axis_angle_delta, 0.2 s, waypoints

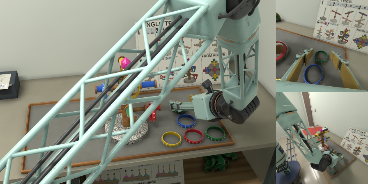R 783 -580 856, 82 23 -53, 27 -96 -1, 82. Camera -222 -197 1642, 80 -16 -57, -19 -98 1

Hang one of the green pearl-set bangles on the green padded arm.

position: 0.7 0.3 -1.5; rotation: -0.62 -0.16 -0.77 0.4
